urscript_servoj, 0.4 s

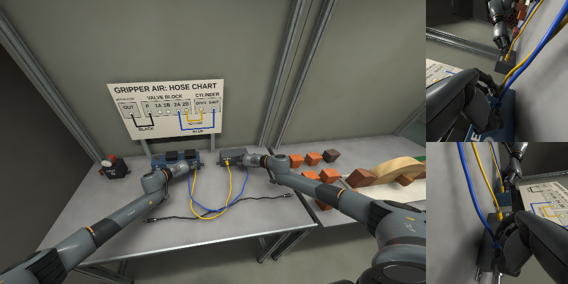R joints 25 61 -53 76 -17 21 24, 652 -281 46, 72 1 -69, 17 97 19, 8, tips 14 29 107, 25 61 110, 6 45 64, -14 43 57. L joints 32 36 -58 75 -10 11 21, 660 29 47, 68 -27 -69, -11 88 -46, 8, tips 14 -28 108, 25 -61 110, 6 -45 64, -14 -42 57. Torso joints 736. Base. Camera 135 -15 651, 76 -13 -64, -17 -99 0
servoj([0.4371, 1.0646, -0.9267, 1.3340, -0.3007, 0.3629, 0.4245]) # right
rq_move(234) # right
set_thumb([0.014, 0.029, 0.107]) # right
set_index([0.025, 0.061, 0.110]) # right
set_middle([0.006, 0.045, 0.064]) # right
set_ring([-0.014, 0.043, 0.057]) # right
servoj([0.5657, 0.6320, -1.0210, 1.3065, -0.1710, 0.1856, 0.3727]) # left
rq_move(233) # left
set_thumb([0.014, -0.028, 0.108]) # left
set_index([0.025, -0.061, 0.110]) # left
set_middle([0.006, -0.045, 0.064]) # left
set_ring([-0.014, -0.042, 0.057]) # left
set_torso([0.736])
set_base([0.000, 0.000, 0.0000])

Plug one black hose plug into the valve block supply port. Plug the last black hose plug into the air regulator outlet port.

servoj([0.2776, 1.2467, -0.8214, 1.6281, -0.3019, 0.2659, 0.4699]) # right
rq_move(214) # right
set_thumb([0.017, 0.025, 0.107]) # right
set_index([0.026, 0.068, 0.109]) # right
set_middle([0.006, 0.044, 0.074]) # right
set_ring([-0.013, 0.041, 0.065]) # right
servoj([0.4835, 0.8055, -1.0152, 1.6421, -0.2108, 0.0244, 0.4496]) # left
rq_move(215) # left
set_thumb([0.017, -0.025, 0.107]) # left
set_index([0.026, -0.068, 0.109]) # left
set_middle([0.006, -0.044, 0.074]) # left
set_ring([-0.013, -0.040, 0.066]) # left
set_base([0.000, 0.000, 0.0001])
